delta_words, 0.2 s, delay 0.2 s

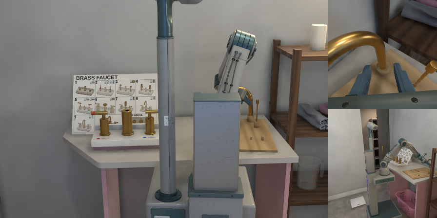R 391 582 1973, 60 60 54, 69 -4 -72, 40. Base. Camera 706, -1 29 96, 100 2 0

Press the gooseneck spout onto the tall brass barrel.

R right 10 down 11 away 10 tipaway 0 B500500500
